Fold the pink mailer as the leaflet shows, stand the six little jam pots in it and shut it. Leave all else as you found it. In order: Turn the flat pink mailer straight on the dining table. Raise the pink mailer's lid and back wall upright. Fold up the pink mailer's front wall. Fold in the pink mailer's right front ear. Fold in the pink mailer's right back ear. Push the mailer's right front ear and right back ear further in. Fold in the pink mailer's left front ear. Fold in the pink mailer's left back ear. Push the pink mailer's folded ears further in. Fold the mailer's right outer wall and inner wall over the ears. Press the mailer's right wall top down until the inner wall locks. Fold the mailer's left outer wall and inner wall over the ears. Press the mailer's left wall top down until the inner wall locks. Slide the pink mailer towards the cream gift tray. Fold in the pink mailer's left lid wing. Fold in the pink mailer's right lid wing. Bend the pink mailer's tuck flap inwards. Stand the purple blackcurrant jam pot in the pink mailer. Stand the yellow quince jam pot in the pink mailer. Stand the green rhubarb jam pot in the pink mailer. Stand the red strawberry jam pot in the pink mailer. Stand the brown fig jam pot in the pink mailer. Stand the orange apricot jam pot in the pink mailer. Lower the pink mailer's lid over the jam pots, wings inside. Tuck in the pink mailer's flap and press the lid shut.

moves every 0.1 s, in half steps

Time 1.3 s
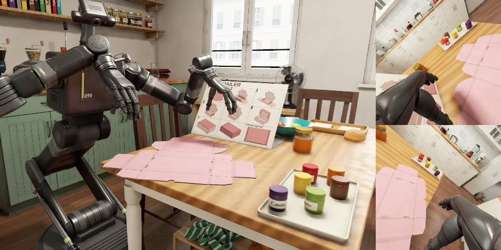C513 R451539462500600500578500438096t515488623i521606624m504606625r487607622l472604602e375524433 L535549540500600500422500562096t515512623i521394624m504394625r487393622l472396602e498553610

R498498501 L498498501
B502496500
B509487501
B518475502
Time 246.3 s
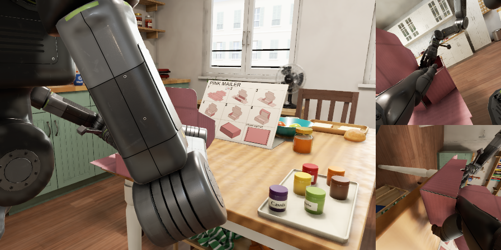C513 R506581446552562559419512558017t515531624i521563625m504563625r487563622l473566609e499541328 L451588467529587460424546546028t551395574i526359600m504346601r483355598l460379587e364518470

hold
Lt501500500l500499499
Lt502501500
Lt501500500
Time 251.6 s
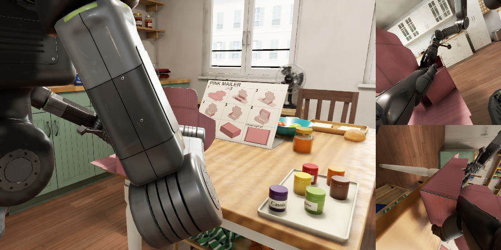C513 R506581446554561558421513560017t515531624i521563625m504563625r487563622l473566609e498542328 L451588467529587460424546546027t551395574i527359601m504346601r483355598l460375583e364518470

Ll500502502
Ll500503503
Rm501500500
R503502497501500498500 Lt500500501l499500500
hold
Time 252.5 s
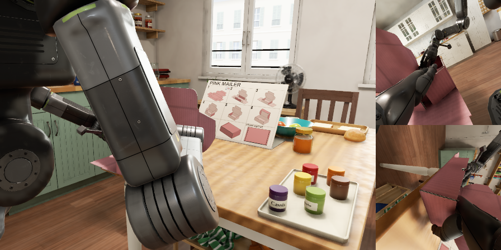C513 R506581446555561557422514561018t515531624i521563626m504563625r487563622l473566609e497543328 L451588467529587460424546546027t551395574i527359600m504346601r483355598l460377585e364519470

hold
Rm500499500
Ri499496498
hold
R505502497501500498500m500499500
Ri500496499
R505502497501502498500
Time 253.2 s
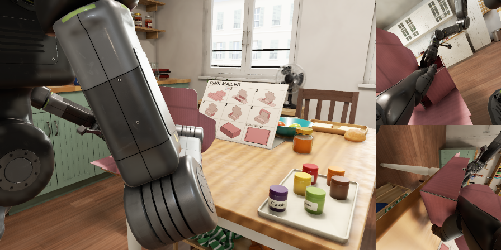C513 R506581445555561556422514561018t515531624i521563625m504563625r487563622l473566609e496543328 L451588467529587460424546546027t550395574i527359600m504346601r483355598l460377585e364518470

hold
Ri500495499
R505502497501500498500
Rm501498500 Li500501500
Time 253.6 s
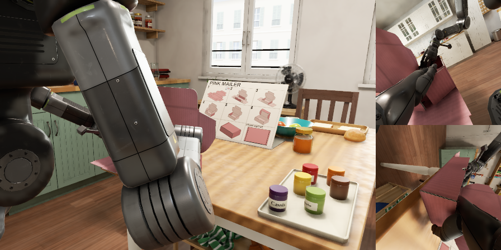C513 R506581445556561556423515562018t515531624i521564625m504563625r487563622l473566609e495543328 L451588467529587460424546546027t550395574i527359600m504346601r483355598l460377585e364518470

Ll500501500
Ri500495499 Li500497496
hold
Ri500495499 Ll500499499
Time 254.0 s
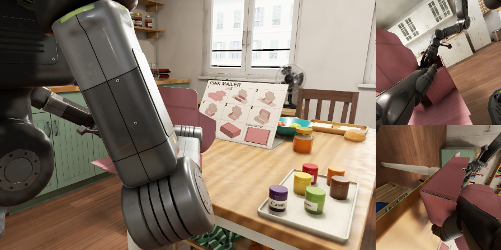C513 R506581445556561556423515562017t515531624i521563626m505563626r487563622l473566609e495543328 L451588467529587460424546546027t550395574i526360602m504346601r483355598l460378585e364518470

R505502497499502498500
Rm499499499
hold
R505500497501502498500
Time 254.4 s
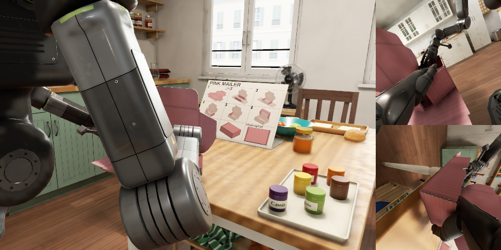C513 R506581445557561555423516562017t515531624i521562625m504562625r487563622l473566609e495543328 L451588467529587460424546546027t550395574i526360601m504346601r483355598l460377584e364519470

hold
hold
hold
R504500499490498507500
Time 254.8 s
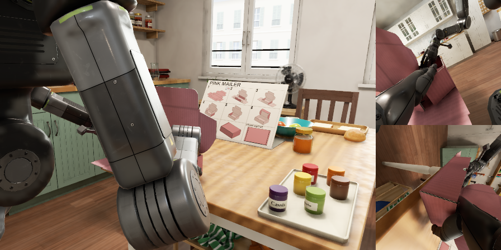C513 R506581445558561555424516562017t515531624i521563626m504562625r487563622l473566609e494544328 L451588467529587460424546546027t550395574i526360601m504346601r483355598l460377584e364518471

R506500502480496517500
R508498502476494524500i500496498m501500500
R508500502476494526500 Ll500500501
R506500500478492527500e546478534
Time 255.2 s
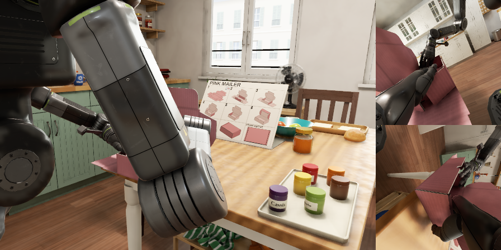C513 R507582445547574548420514558017t515531624i521562625m504562625r487563622l473566609e501541334 L451588467529587460424546546027t550395574i526360601m504346601r483355598l460376584e364518471

R506498502479492527500 Ll500502502
R506498500488494519500i500497500 Ll500502502
hold
Ri500497500
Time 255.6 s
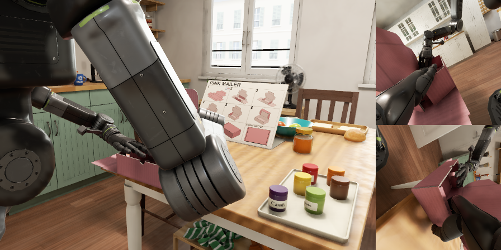C513 R507582445535583543416508554017t515531624i521562625m505562625r487563622l473566609e506539338 L452588467529587460424546546027t551395574i526360601m504346601r483355598l460378586e364518470

R501500498498500499500i500498499
Ri500498499
hold
hold
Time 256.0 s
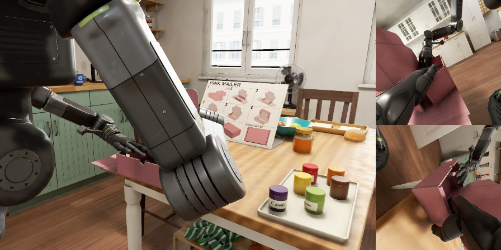C513 R507582445535584542416509554017t515531624i521562625m505562625r487563622l473566609e506539338 L452588467529587460424546546027t551395574i526360601m504346601r483355598l460378586e364518470

Rt500494500i500505500m499507500r500507500l499506500
Rt500493500i500508500m499508500r500508500l499507500 Ll500499500
R502498501i500508500
Ri500505500
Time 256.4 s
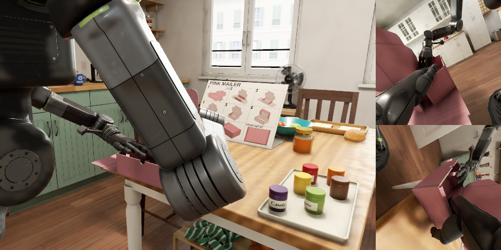C513 R507582445535584542416509554031t515524624i521571625m504570625r487571622l472572609e506539338 L452588467529587460424546546027t551395574i526360601m504346601r483355598l460377585e364518470

Ll499499499
Ll499500500
Ri499500500
Ri499499500
hold
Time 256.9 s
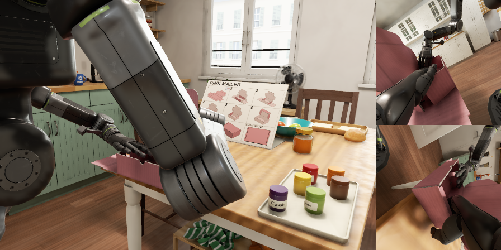C513 R507582445535584542416509554033t515524624i520573625m504570625r487571622l472573609e506539338 L452588467529587460424546546027t551395574i526360601m504346601r483355598l460377585e364518470

Ri500498500 Ll501500500
Ri500497500
Ll501500500
Ri501497500
hold
Ll499499498
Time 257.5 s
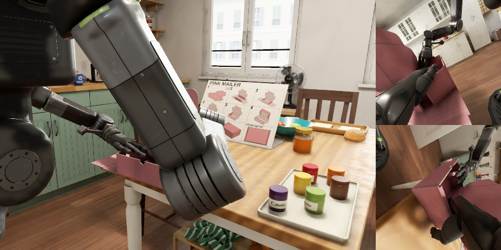C513 R507582445535584542416509554032t515524624i521571625m504570625r487571622l472573609e506539338 L452588467529587460424546546027t551395574i526360601m504346601r483355598l461378586e364518470

Ri500498500 Lt501500500
Rt500496500i500502500m500503500r500503500l500504500 Ll499499497
Rt500491500i500508500m500509500r500509500l500509500 Ll499499497
Rt500486501i500516500m500514501r501513500l500513500 Ll499498496
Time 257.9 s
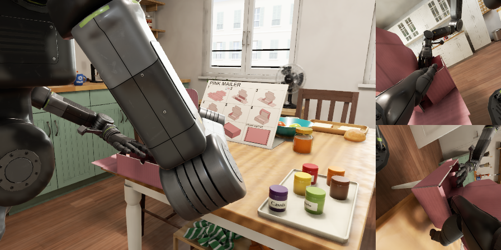C513 R507582445535584542416509554044t514518624i521577626m504577625r487577622l472580610e506539338 L452588467529587460424546546027t552395574i526360601m504346601r483355598l460378587e364518470

Ri500516499r501511500l501508500 Lt498500500l499498495
Ri500512499 Ll499497494
Rl500502500 Lt498500500l499496493
Rt501499499i500498500 Ll499496493
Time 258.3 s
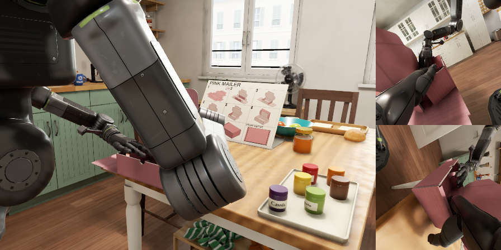C513 R507582445535584542416509554064t515509625i521591625m503585626r488585622l473587609e506539338 L452588467529587460424546546027t549395574i526359601m504346601r483355598l460376584e364518470

Ri500495500m501500499 Ll499496492
Ri500495501 Ll500497493
Ri500496501 Lt500500501l500497493
Ri500496500 Ll499497493
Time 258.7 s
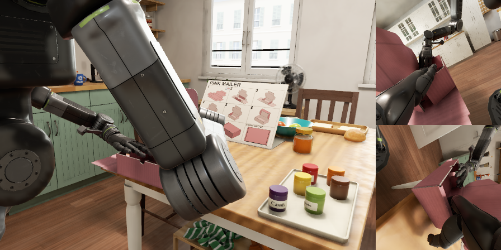C513 R507582445535584542416509554062t515509624i521587626m504585625r488585622l472588609e506539338 L451588467529587460424546546027t549394574i526359601m504346601r483355598l460373580e364518470

Ll499497493
Ri499497500 Ll499498494
Ll499498495
Ll499499496
Ri500498500 Ll500499496
R499488498494496505500t500506500i501500500m500495500r500495500l500495500 Ll500499496
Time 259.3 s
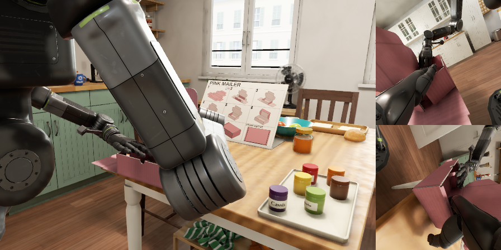C513 R507582445535584542416509554061t515509624i521585625m504585625r488585622l472587609e506539338 L451588467529587460424546546027t549394574i526359601m504346601r483355598l459371577e364518470

R494470492485488510500t500512500m500489500r500489500l500490500 Ll500499497
R491452489477482516500t500513500m500488500r500488500l500490499 Li500497496l500500497
R491444487469484520500t500506500m500493500r500493500l500495500
R493444488466488523500t500504500i499495500m500502500r500502500l500502500
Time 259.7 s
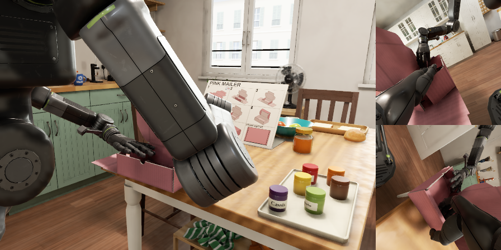C513 R505575443524591533411507545044t515521624i521585625m504574625r488574622l473576609e512535343 L451588467529587460424546546027t549394574i526359600m504346601r483355598l459372576e364518470

R495446488464494525500t500500499i499496500m500504500l500503500 Ll500502502
R498454487464498525500 Ll500502504
R506460485466500523500t500504500i500494500m500496500r500496500l500496500 Ll500503505
R511476484474500517500t500506500 Ll500502504
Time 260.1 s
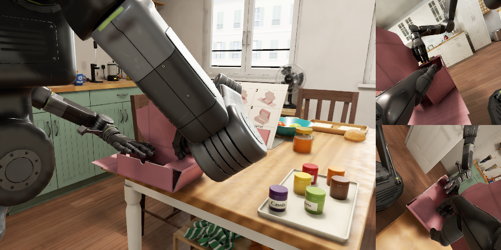C513 R504566440508599511409503541041t515522623i520580625m504577625r488576622l473578609e517530353 L451588467529587460424546546027t549394574i526359600m504346601r483355598l459374578e364518470

R512496487485500510500t500507499i500495499m500495499l500496500 Ll501502503
R507512492t500508499i500494499m500495499r500496500l500496500 Ll501502503
R504516495t500497501i500498500m500498500r500498500l500499500
R501510498i500497501m500498501r500498500l500498500 Ll500501502
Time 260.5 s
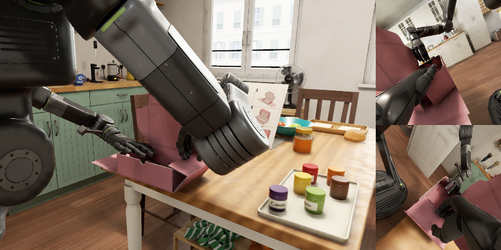C513 R506567438503600505409501541027t515529623i521573625m504570624r488571622l473573609e517529354 L452588467529587460424546546027t549394574i526359600m504346601r483355598l460376582e364518470

Ri501497501 Li500501500l500501502
Rt500505499i500498500m500499500 Lt501500500l500501502
Rt501519495i500492498m500495498 Li501497496l500501502
Rt500499500i500498500m499500500 Ll500501502
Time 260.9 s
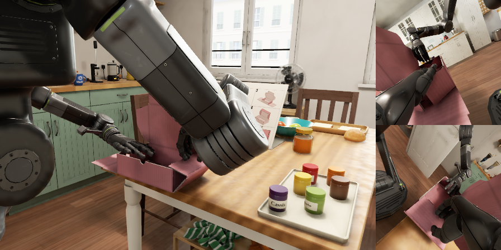C513 R506567438503600505409501541022t516532623i521569625m504568625r488570622l473572609e517529354 L451588467529587460424546546025t550394574i526362603m504346601r483355598l460377584e364518470

Lt501501500l500500501
R501502498500500500500m500502501 Lt502501500l500501501
Ri501503501 Lt501501500
R500508500i501503501 Lt500499500i500497496
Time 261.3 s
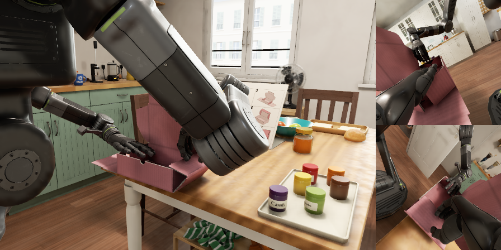C513 R506567438503600505409501541028t515525624i521567625m504569625r488570622l473572609e517529354 L452588467529587460424546546027t551395574i527360601m504346601r483355598l460378585e364518470

R500512500i501504501 Ll500500501
R501516498 Lt498499500
R501520498i500505501 Lt501501500
R501524496i500506502 Lt500501500l499500500
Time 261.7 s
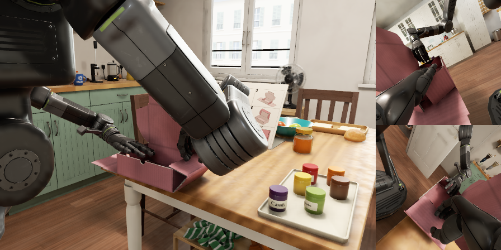C513 R506567438502600506409500541027t515525624i521566624m504568625r488570622l473572609e517529354 L451588467529587460424546546026t550394574i526360601m504346601r483355598l460377586e364518470

R501528496i500507502 Lt503502501
Ri500508503m500502501
R503528497i499509503m500503501 Lt501501501
Ri499511503
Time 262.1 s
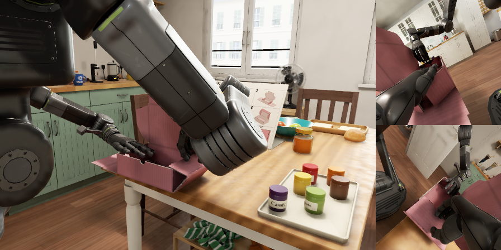C513 R505567438501600506409499541027t515525624i521565624m504568625r488570622l473572609e517529354 L451588467529587460424546546028t552396575i526360601m504346601r483355598l459377585e364518470

Rm499504501 Ll500500499
Ri500513503 Lt500500499
hold
Ri500514503 Lt501500500l500499498
